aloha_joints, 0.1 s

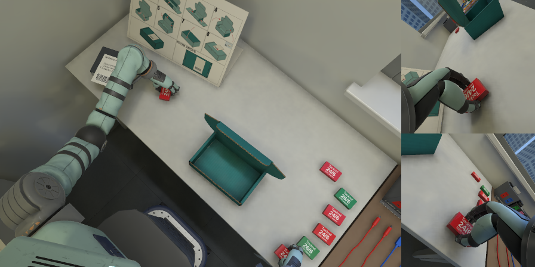R joints -5 30 -2 126 44 -89 47, 385 -311 23, 0 0 -100, 100 -5 0, 33, tips 13 16 105, 18 61 105, 3 62 105. L joints 33 25 22 69 87 -114 -36, 524 364 22, 0 0 -100, -50 87 0, 33, tips 13 -17 104, 18 -63 105, 3 -63 105. Torso joints 255. Base. Camera 262 -49 1058, 21 19 -96, 69 -73 1
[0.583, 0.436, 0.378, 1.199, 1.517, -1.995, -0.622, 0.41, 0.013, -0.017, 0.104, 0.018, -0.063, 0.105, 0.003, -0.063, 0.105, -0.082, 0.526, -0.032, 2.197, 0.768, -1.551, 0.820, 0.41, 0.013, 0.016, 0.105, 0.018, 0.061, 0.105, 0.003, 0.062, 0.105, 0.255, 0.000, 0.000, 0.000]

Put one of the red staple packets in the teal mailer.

[0.593, 0.463, 0.370, 1.274, 1.597, -2.087, -0.500, 0.23, 0.014, -0.030, 0.102, 0.018, -0.053, 0.104, 0.003, -0.057, 0.104, -0.049, 0.546, 0.008, 2.271, 0.869, -1.692, 0.888, 0.22, 0.014, 0.030, 0.102, 0.017, 0.051, 0.103, 0.004, 0.055, 0.103, 0.255, 0.000, 0.000, 0.000]
